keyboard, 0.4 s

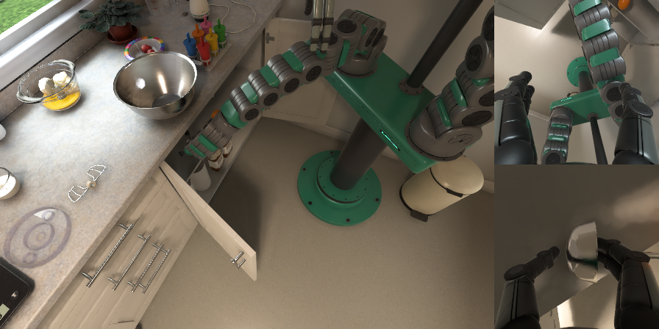R -310 999 675, -37 77 52, 82 0 58, 49, tips 0 -34 145, 12 32 147, -12 33 147. L 141 348 565, 0 100 0, -3 0 100, 126, tips 0 75 145, 12 -74 147, -12 -74 147. Camera 1395, -3 87 50, 100 4 0

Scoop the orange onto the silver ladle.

R> d4 w3
